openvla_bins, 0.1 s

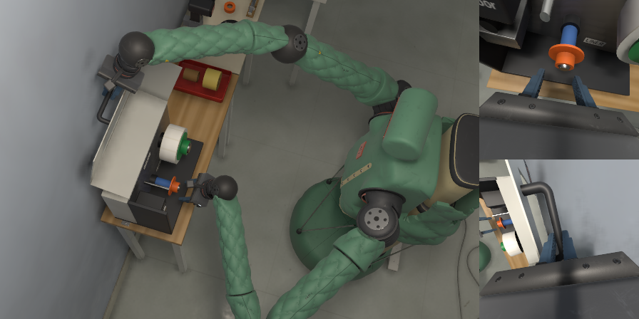R -366 -187 1401, -52 43 74, -84 -42 -34, 14. L -192 113 1773, -69 9 72, 28 -88 38, 55. Base. Camera 1768, 6 -37 -93

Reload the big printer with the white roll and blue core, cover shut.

134 129 126 128 127 128 22 129 141 118 127 131 134 127 128 128 128
